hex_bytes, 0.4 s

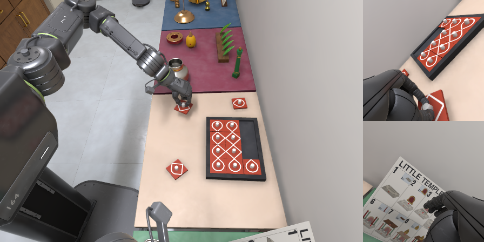R 25 426 -4, 0 100 0, 98 0 -22, 81, tips 13 -10 103, 18 89 104, 3 90 105, -11 90 102, -24 88 86. L -39 641 554, -1 100 1, -99 -1 16, 1, tips 13 -30 104, 13 -50 105, 6 -37 57, -8 -34 52, -17 -33 47. Base. Camera 703, -6 80 60, 100 7 0

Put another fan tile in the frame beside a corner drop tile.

800800800800800800000800800800800800800800800800800800800800800800A6E2D77FE7EF806D8AFFF8008008008008008008017FE7D98018027EB7F97FF7DC800800800
